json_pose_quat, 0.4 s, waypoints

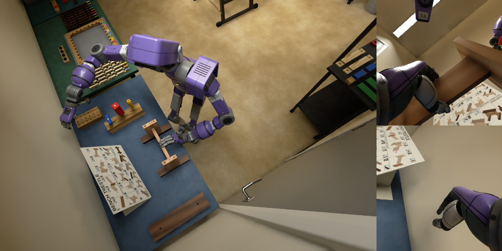R 597 -439 1018, 43 -16 -89, 88 30 37, 6, tips 15 31 125, 16 61 125, 6 44 74, -10 40 66. L 410 89 912, 87 -48 1, 3 4 -100, 63, tips 15 -5 124, 21 -84 125, 4 -84 125, -13 -83 122. Base. Camera 587 465 2111, -29 -23 -93, -49 87 -6
{"right": {"position": [0.597, -0.439, 1.018], "rotation": [0.227, 0.586, 0.775, 0.068], "gripper": 0.006, "thumb": [0.015, 0.031, 0.125], "index": [0.016, 0.061, 0.125], "middle": [0.006, 0.044, 0.074], "ring": [-0.010, 0.040, 0.066]}, "left": {"position": [0.410, 0.089, 0.912], "rotation": [0.376, -0.342, 0.617, -0.601], "gripper": 0.063, "thumb": [0.015, -0.005, 0.124], "index": [0.021, -0.084, 0.125], "middle": [0.004, -0.084, 0.125], "ring": [-0.013, -0.083, 0.122]}, "base": [0.000, 0.000, 0.000]}

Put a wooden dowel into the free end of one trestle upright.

{"right": {"position": [0.578, -0.519, 0.936], "rotation": [0.043, 0.684, 0.728, 0.010], "thumb": [0.015, 0.031, 0.124], "index": [0.015, 0.062, 0.125], "middle": [0.006, 0.043, 0.074]}, "left": {"rotation": [0.375, -0.343, 0.616, -0.602], "gripper": 0.048, "thumb": [0.020, -0.063, 0.106], "index": [0.020, -0.054, 0.119], "middle": [0.004, -0.068, 0.122], "ring": [-0.013, -0.075, 0.121]}}
